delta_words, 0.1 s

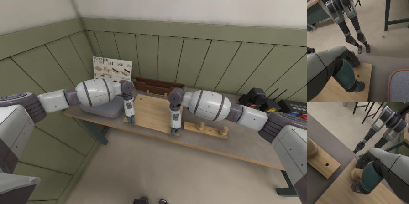R 149 657 379, 2 95 30, -8 30 -95, 60, tips 20 19 152, 34 99 154, 10 101 154. L -185 661 463, -13 96 25, -37 -28 88, 66, tips 21 -15 153, 34 -101 154, 9 -102 154. Base. Head 5 47. Camera 1530, 0 74 68, 100 0 0

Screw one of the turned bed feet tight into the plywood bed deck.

R right 1 away 1 ccw 24 tipright 1 open 6t500495500i499502500m500502500 L right 2 down 5 tipaway 1 ccw 28 tipright 1 open 5t500500500i500493500m500499500 B500500500
